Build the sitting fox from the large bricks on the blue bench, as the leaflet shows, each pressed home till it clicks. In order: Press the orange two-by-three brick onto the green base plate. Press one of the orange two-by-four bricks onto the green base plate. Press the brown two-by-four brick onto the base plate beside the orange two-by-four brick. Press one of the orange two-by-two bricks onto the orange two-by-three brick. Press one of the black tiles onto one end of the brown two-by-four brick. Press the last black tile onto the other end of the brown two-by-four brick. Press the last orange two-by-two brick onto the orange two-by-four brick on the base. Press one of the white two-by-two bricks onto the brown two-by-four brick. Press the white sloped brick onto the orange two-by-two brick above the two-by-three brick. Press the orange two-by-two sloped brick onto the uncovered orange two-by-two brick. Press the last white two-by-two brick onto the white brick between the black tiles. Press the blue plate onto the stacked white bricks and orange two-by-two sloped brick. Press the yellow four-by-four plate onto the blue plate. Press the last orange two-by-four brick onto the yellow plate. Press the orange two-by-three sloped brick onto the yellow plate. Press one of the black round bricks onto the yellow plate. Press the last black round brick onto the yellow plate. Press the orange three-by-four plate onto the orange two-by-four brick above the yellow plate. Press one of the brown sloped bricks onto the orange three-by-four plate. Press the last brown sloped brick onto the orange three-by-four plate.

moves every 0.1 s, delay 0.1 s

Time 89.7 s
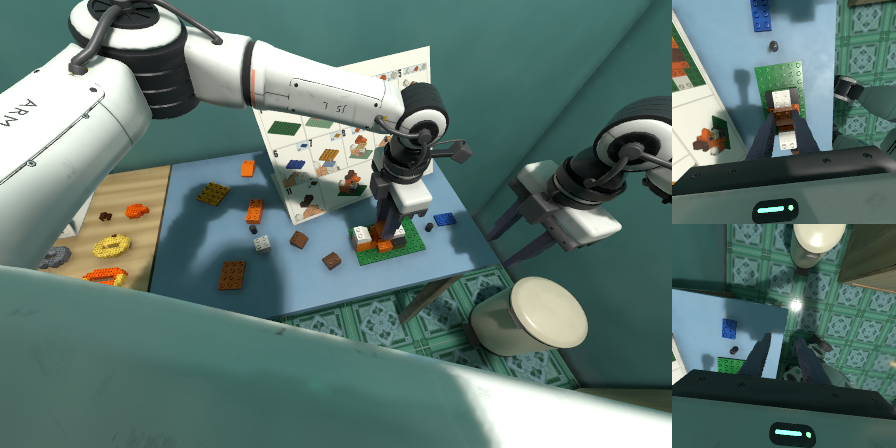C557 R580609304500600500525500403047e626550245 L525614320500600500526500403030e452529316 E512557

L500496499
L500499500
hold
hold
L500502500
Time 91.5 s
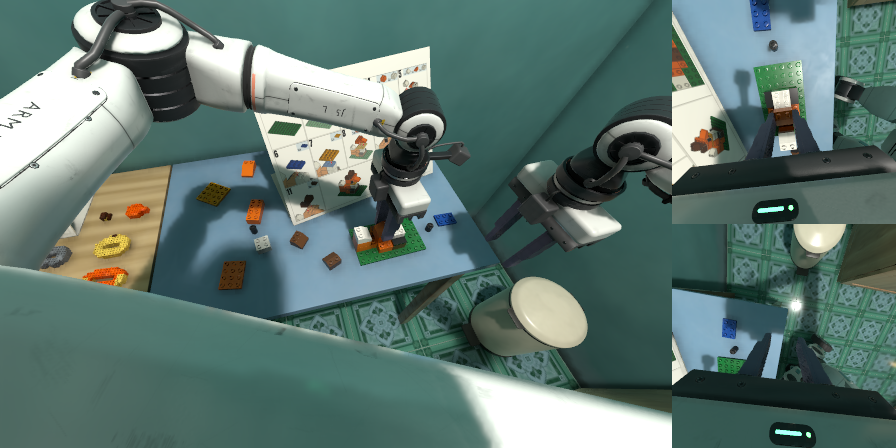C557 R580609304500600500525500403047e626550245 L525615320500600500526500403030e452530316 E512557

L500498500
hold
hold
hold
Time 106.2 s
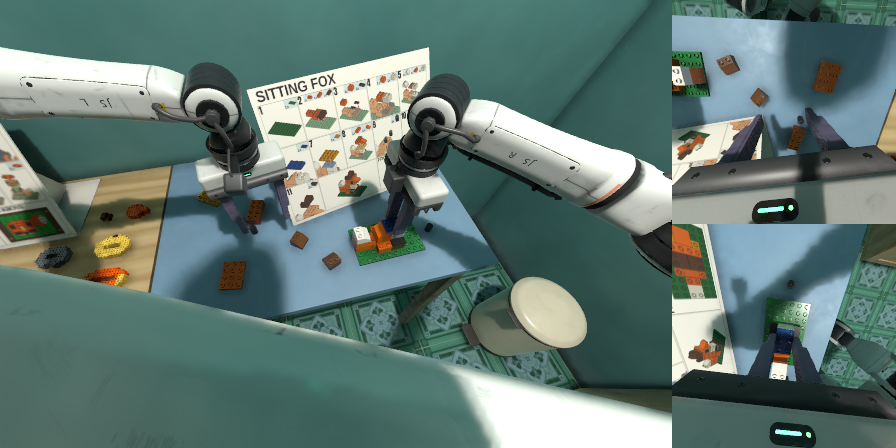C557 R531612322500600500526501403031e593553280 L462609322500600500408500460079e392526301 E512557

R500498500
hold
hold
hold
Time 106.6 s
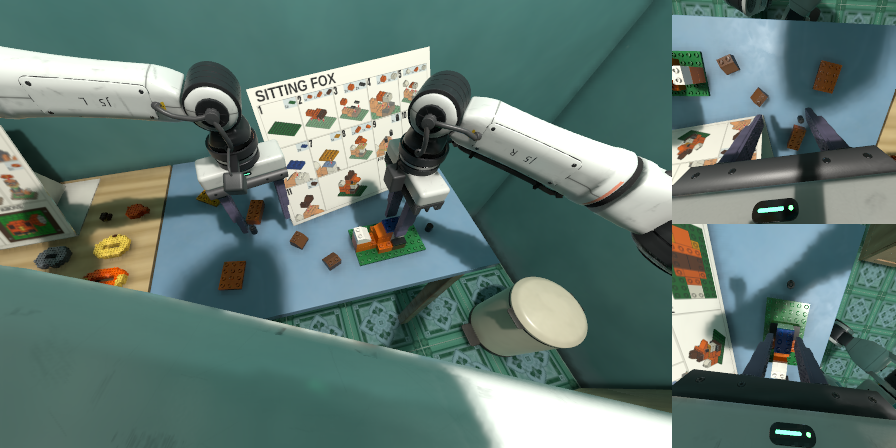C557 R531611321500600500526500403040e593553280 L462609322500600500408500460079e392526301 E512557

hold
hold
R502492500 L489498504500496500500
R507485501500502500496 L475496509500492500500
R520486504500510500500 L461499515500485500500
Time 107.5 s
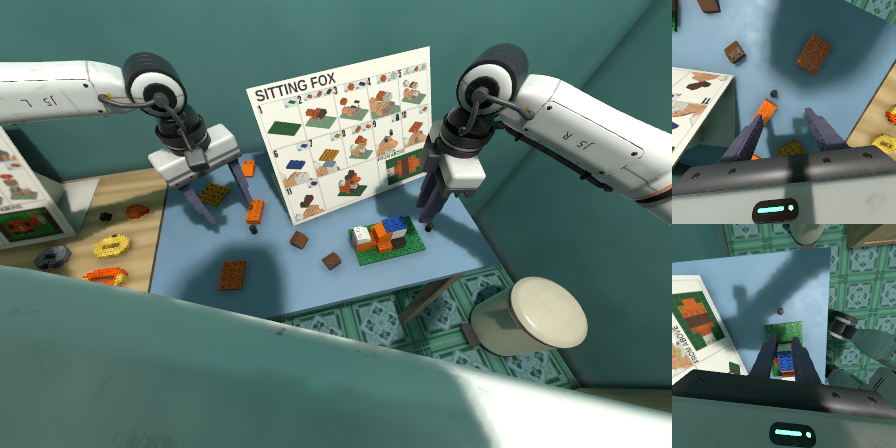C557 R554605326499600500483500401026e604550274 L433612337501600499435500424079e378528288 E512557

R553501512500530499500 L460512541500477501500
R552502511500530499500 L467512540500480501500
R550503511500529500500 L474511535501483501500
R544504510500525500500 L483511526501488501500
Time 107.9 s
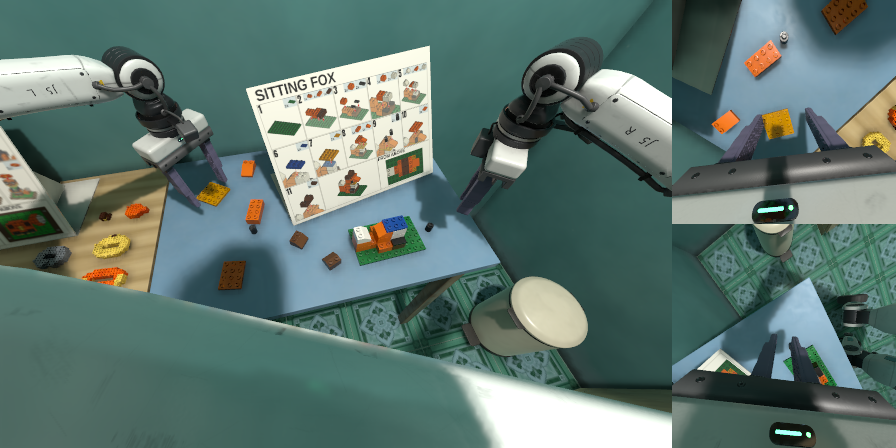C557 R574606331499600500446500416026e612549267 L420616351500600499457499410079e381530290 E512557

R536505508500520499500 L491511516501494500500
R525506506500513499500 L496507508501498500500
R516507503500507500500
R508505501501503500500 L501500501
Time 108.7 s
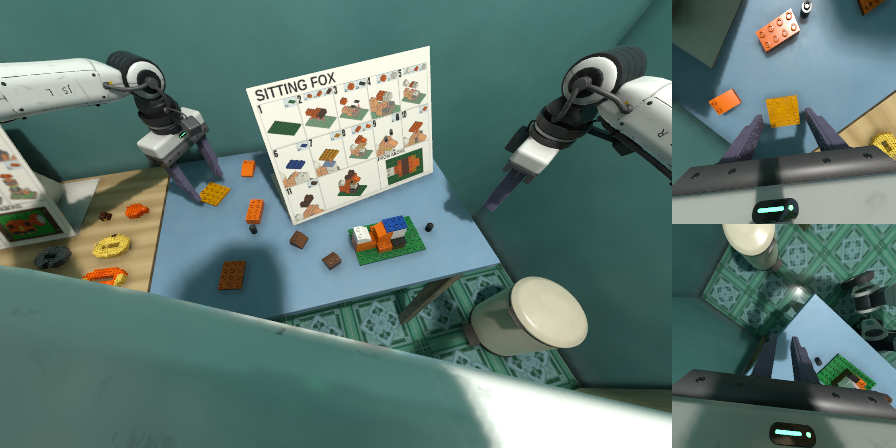C557 R586609333500600500428500431026e614549264 L417619356500600500463500407079e382531293 E512557

L500508500
L500517500
L500519500
L500515501500500500460
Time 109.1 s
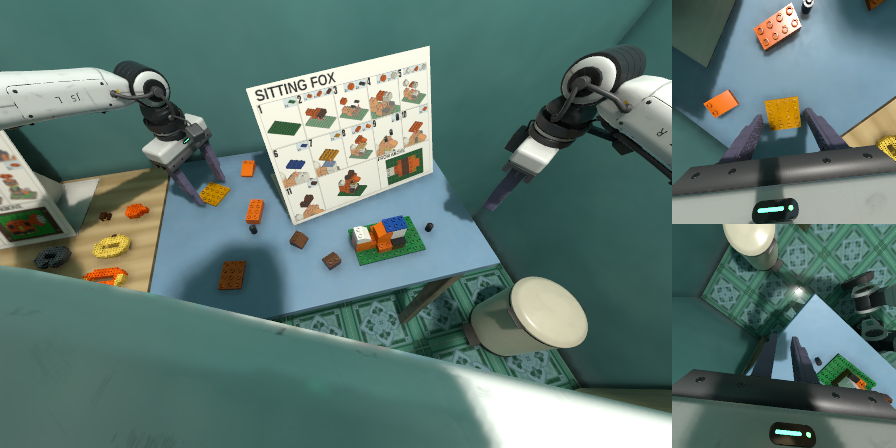C557 R586609333500600500428500430026e614549264 L417626356500600500463500407079e383533294 E512557

L500509500500500500460
L500504500500500500460
L500501500501500500460
L500501500500500500490
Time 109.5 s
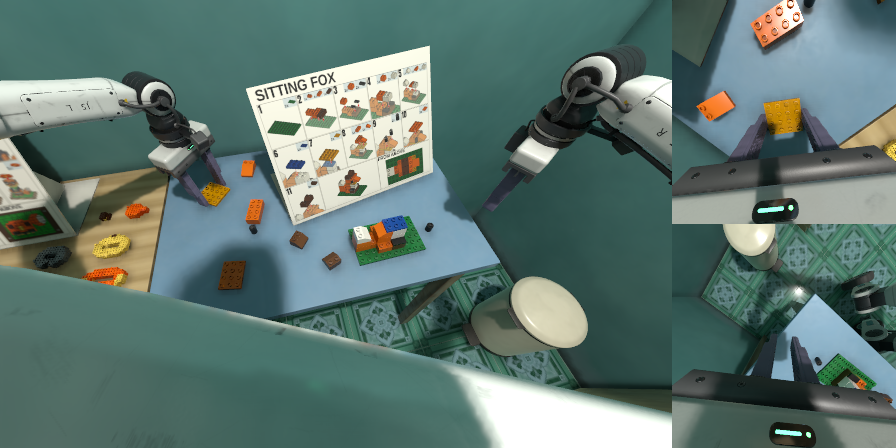C557 R586609333500600500428500430026e614549264 L417627356500600500463500407063e384534294 E512557

L500501500500499500490
L500501500500500500490
hold
hold
hold
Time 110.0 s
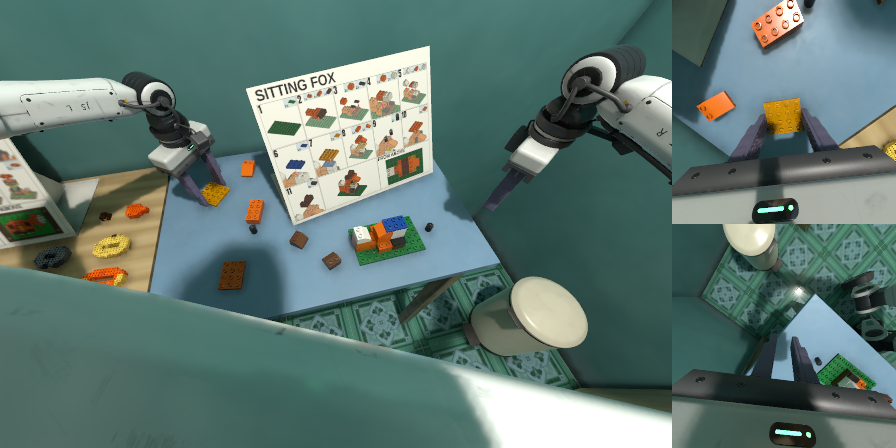C557 R586609333500600500428500430026e614549264 L417627356500600500463500407063e384534294 E512557

hold
L505491495
L512481489500502500500
R500500499 L524476480500507500500e495488494
L534477471500510500500
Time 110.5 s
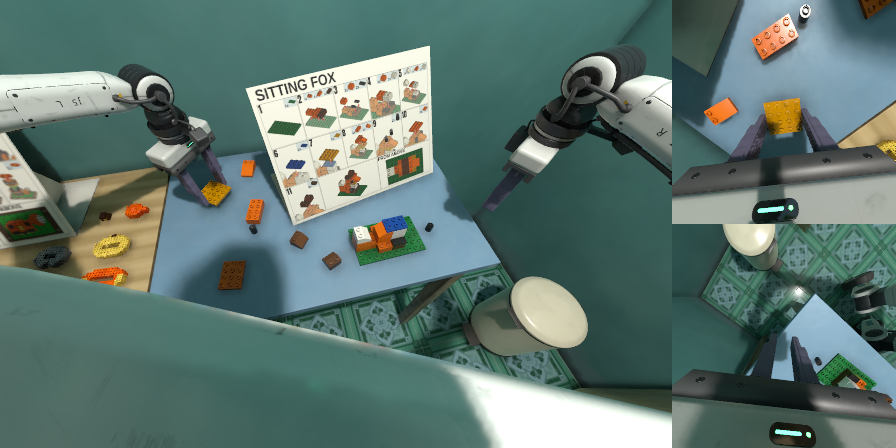C557 R586609333500600500428500430026e614549264 L423621351500600500458500409063e382532292 E512557

L540479466500511500500
L542482464499512500500
L543483464499513500500
L543484464499513500500e509490509
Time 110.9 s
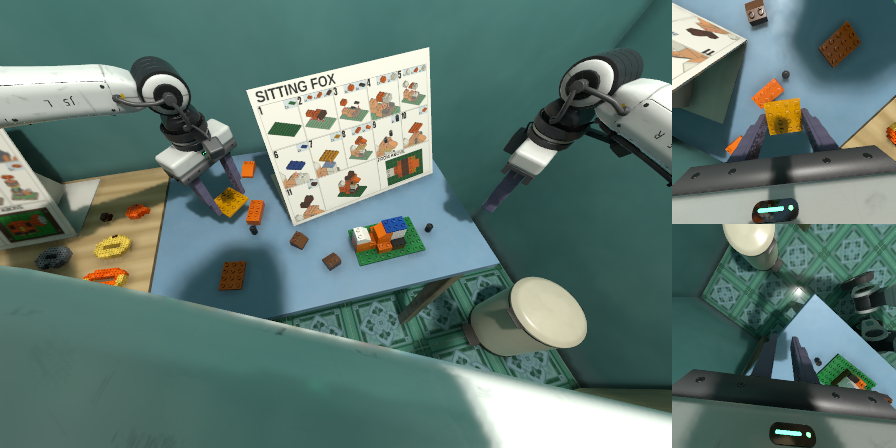C557 R586610333500600500428500430026e614550264 L441613335500600501442500418063e382529292 E512557

L545485465499512500500
L548486468499512500500
L551487473499513499500
L553489478499513499500
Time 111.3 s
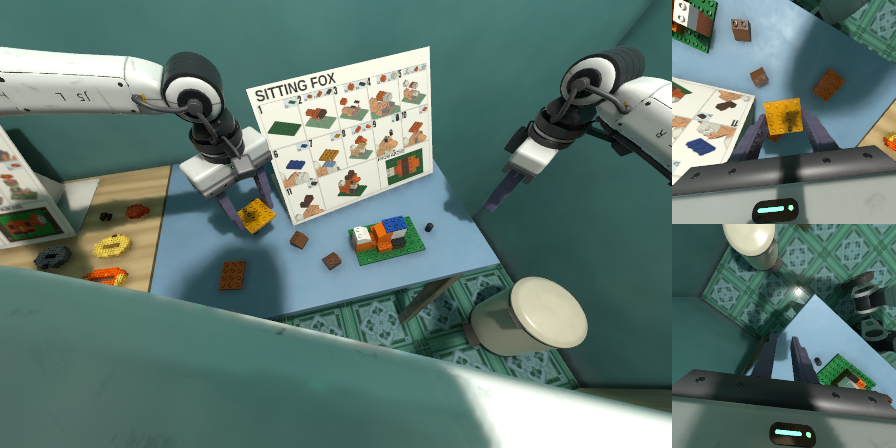C557 R586609333500600500428500430026e614549264 L462606322499600501428500431063e392525300 E512557

L555492483499512499500e545492528
L557494489500512499500e550491526
L558496496500512499500
L559497501500512499500
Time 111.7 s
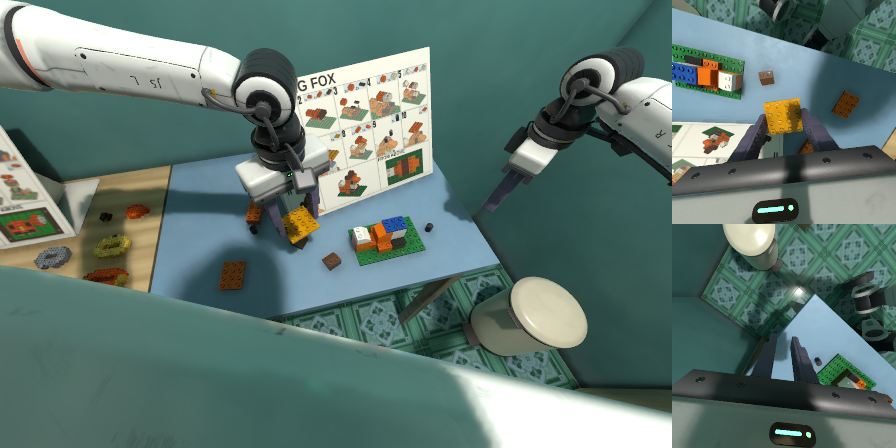C557 R586609333500600500428500430026e614549264 L487603316499600500416499445063e414521312 E512557

L559499505500513499500
L558500507500513499500
L558501509500512499500
L556502509501512499500
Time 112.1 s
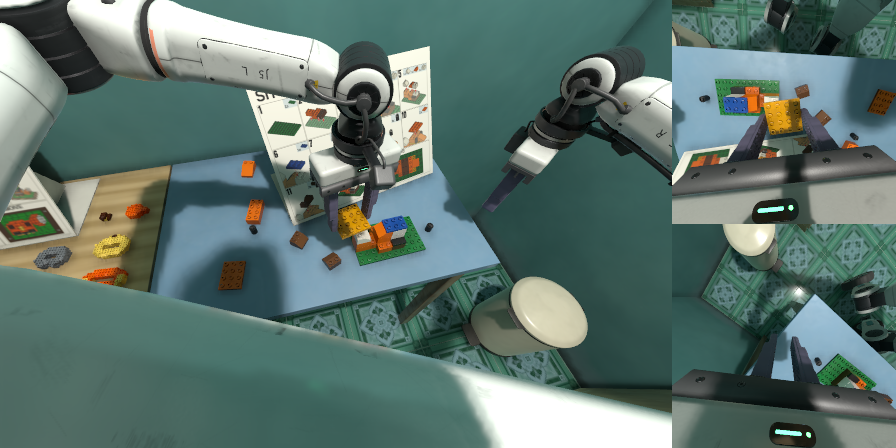C557 R586609333500600500428500430026e614549264 L512603319499600499407499462063e439524317 E512557

L549503508501510499500
L540505507501508499500
L529506506501505499500
L519507504
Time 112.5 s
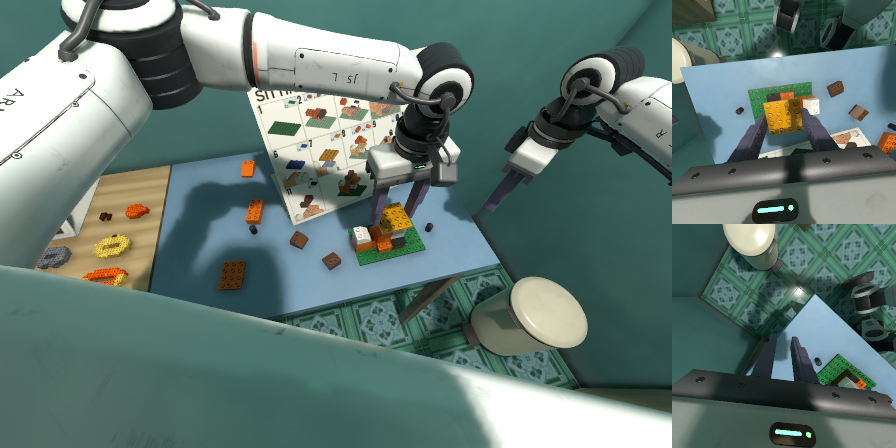C557 R586609333500600500428500430026e614549264 L531605321499600499403499474063e457527315 E512557

L509505503
L502502502
hold
hold
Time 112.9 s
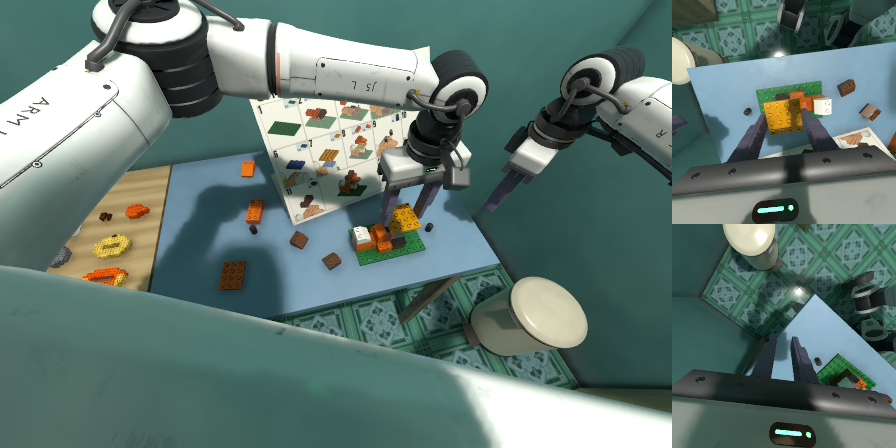C557 R586609333500600500428500430026e614549264 L533606322500600500403500474063e459528314 E512557

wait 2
L499503501
L499506501500501500500
L499507500
L500507500
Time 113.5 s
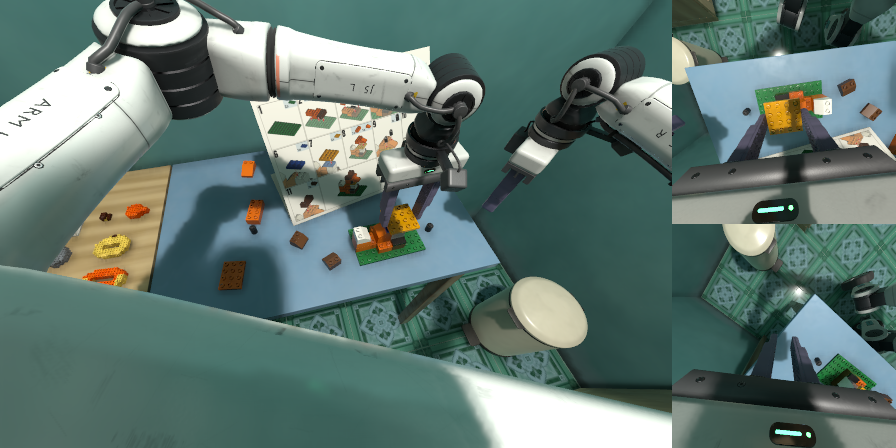C557 R586609333500600500428500430026e614549264 L533608322500600500403500475063e459529315 E512557

L500508500
L500509500
L500513500
L500516500
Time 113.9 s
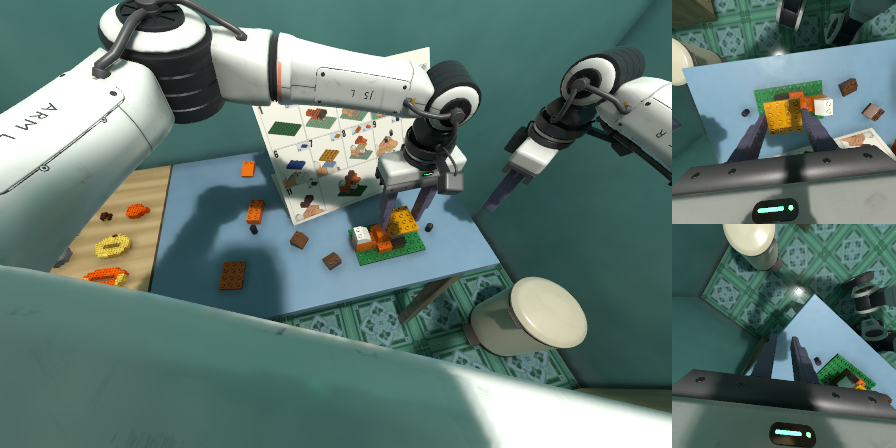C557 R586609333500600500428500430026e614550264 L533609323500600500403500475063e460530315 E512557

hold
L500516500
hold
hold
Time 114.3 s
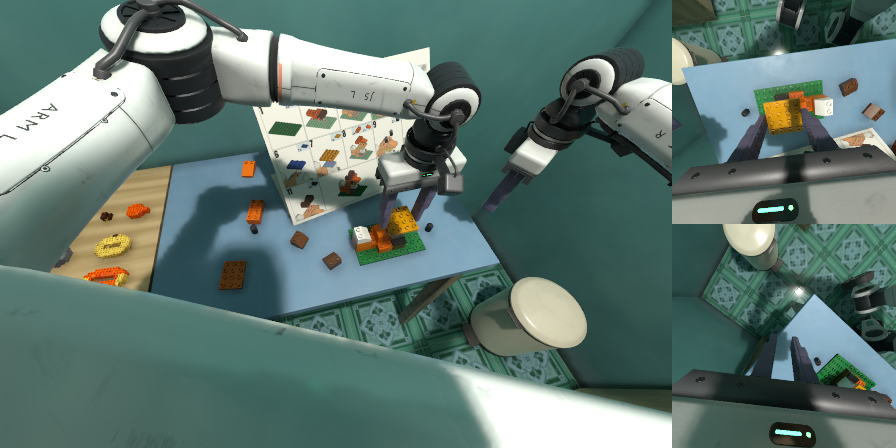C557 R586609334500600500428500430026e615550265 L533609323500600501403500475063e460530315 E512557

L500506500
L500493500
L500489500
L500491499
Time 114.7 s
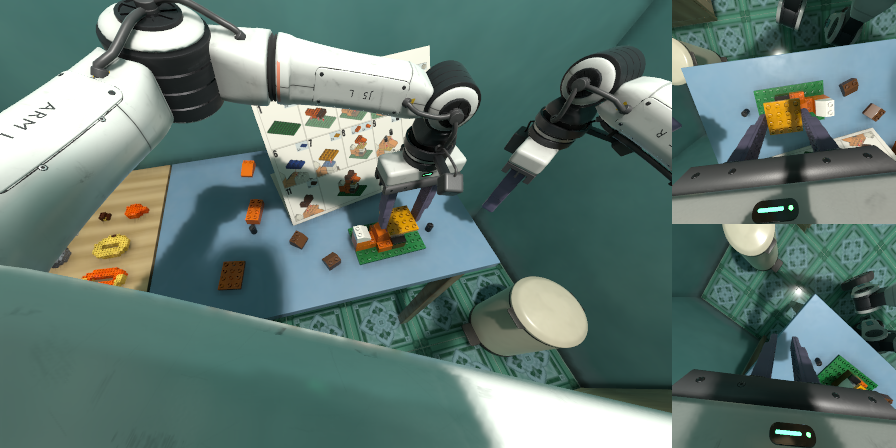C557 R586609333500600500428500430026e614549264 L533608322500600500403500475063e459529315 E512557

L500496500
hold
hold
hold
L500502499
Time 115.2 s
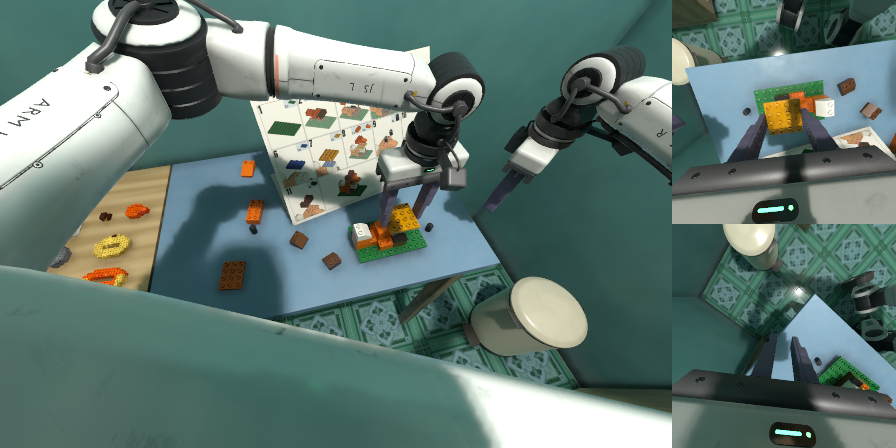C557 R586609333500600500428500430026e614549264 L533607322500600500403500475063e459528315 E512557

L500505500
L500506500
L500505500
L500503500
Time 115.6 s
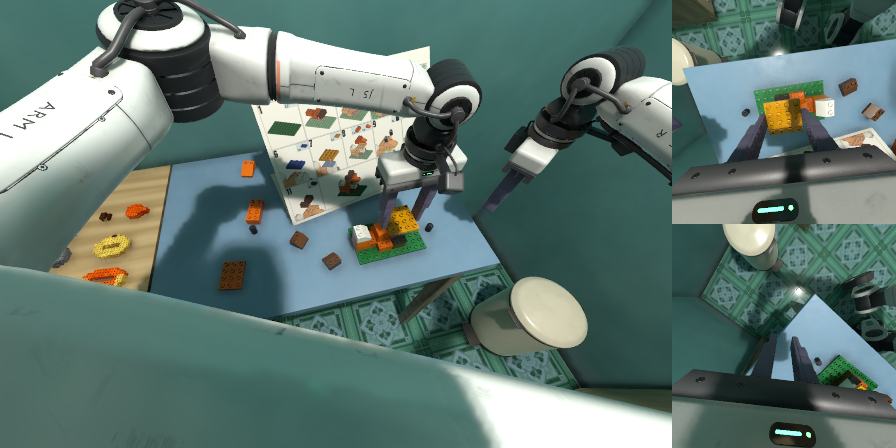C557 R586609333500600500428500430026e614549264 L533609322500600500403500475063e459529315 E512557

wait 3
L500499500500500500510
L500499500500500500508
L500498500
hold
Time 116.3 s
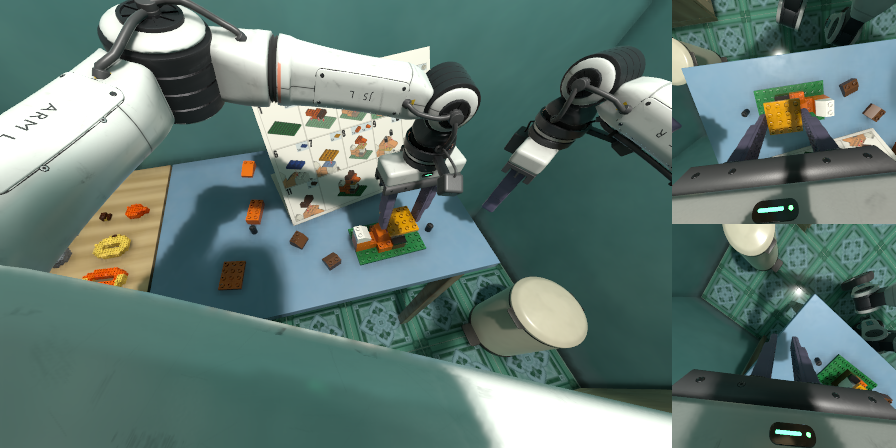C557 R586609333500600500428500430026e614549264 L533609322500600500403500475073e459529315 E512557

hold
hold
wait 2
L500494499e500494500
L500488499500500500460e499489499
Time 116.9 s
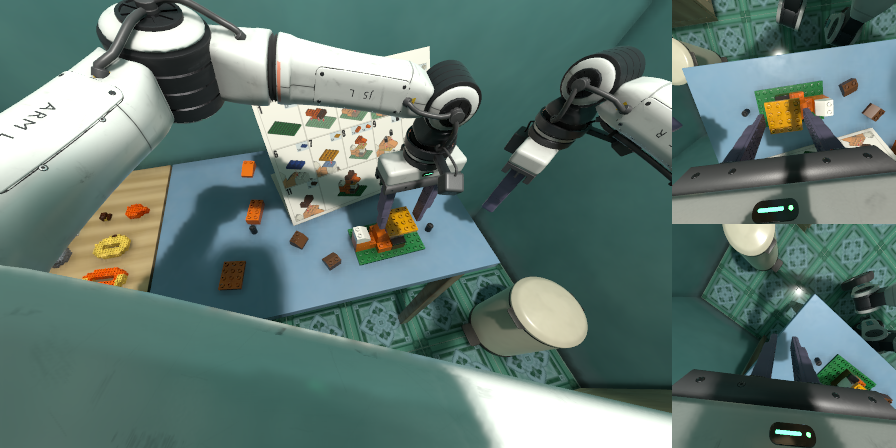C557 R586610333500600500428500430026e614550264 L533608322500600500403500475071e459529314 E512557

L500490499500500500460e499492499
L500497499500500500460
L501499501500500500460
L500501500500500500460
